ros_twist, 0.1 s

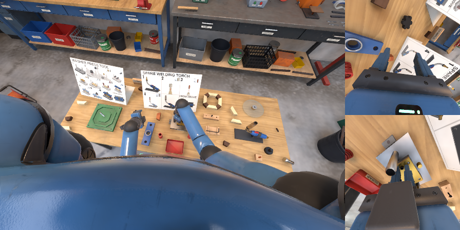R 466 20 65, 0 1 -100, 91 -40 0, 14. L 421 282 137, 63 12 -77, 71 31 63, 65. Base. Camera 91 10 923, 43 7 -90, 17 -99 0

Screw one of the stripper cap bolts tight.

right_twist: {linear: {x: 0.014, y: -0.001, z: 0.004}, angular: {x: -0.04, y: 0.00, z: 2.23}}
right_gripper: {position: 0.014}
left_twist: {linear: {x: 0.000, y: 0.000, z: 0.000}, angular: {x: 0.00, y: 0.00, z: 0.00}}
left_gripper: {position: 0.065}
cmd_vel: {linear: {x: 0.000, y: 0.000}, angular: {z: 0.00}}
